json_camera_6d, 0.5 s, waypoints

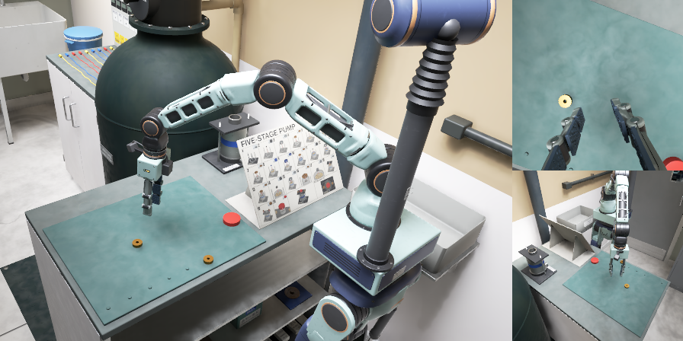R -314 99 1365, -17 81 56, 25 -52 82, 48. Base. Camera 974, 8 -83 -55
{"arm": {"position": [-0.314, 0.099, 1.365], "rotation": [-0.953, -0.279, 0.115, 0.250, -0.516, 0.819], "gripper": 0.048}, "base": [0.000, 0.000, 0.000]}

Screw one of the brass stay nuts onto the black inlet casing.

{"arm": {"position": [-0.352, 0.174, 1.332], "rotation": [-0.980, -0.199, 0.034, 0.137, -0.533, 0.835], "gripper": 0.048}, "base": [0.000, 0.000, 0.000]}
